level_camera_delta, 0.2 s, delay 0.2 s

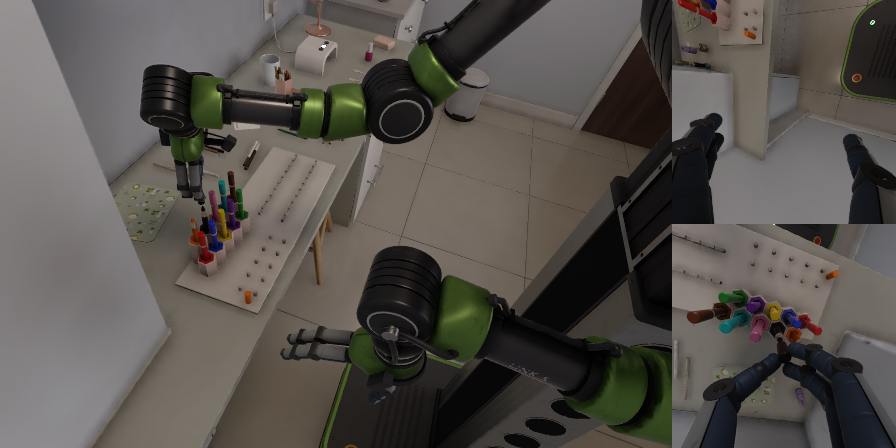R -212 596 590, 1 99 -12, 5 -12 -99, 3, tips 0 -11 145, 12 12 147, -12 5 145. L 60 579 234, -45 88 15, 84 47 -27, 126, tips 0 75 145, 12 -74 147, -12 -74 147. Base. Camera 785, 8 75 66, 99 -11 0

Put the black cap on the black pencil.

R500533501500500500497t500503499i500495498m500500500 L500500500 B500500500
